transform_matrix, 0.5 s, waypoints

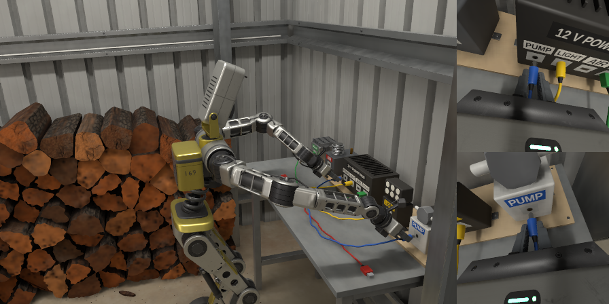R 613 -549 68, 74 -1 -67, -1 -100 0, 18. L 620 -20 67, 75 -1 -66, -1 -100 0, 18. Base. Camera -247 -1633 882, 20 91 -35, 97 -23 -5
right matrix: 0.673 -0.014 0.739 0.613 -0.013 -1.000 -0.007 -0.549 0.739 -0.005 -0.673 0.068; gripper: 0.018
left matrix: 0.659 -0.011 0.752 0.620 -0.007 -1.000 -0.008 -0.020 0.753 0.000 -0.659 0.067; gripper: 0.018
base: 0.000 0.000 0.000

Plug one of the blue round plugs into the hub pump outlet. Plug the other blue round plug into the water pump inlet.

right matrix: 0.673 -0.014 0.739 0.622 -0.013 -1.000 -0.007 -0.549 0.739 -0.005 -0.673 0.067; gripper: 0.000
left matrix: 0.658 -0.009 0.753 0.629 -0.006 -1.000 -0.007 -0.019 0.753 0.000 -0.658 0.066; gripper: 0.000
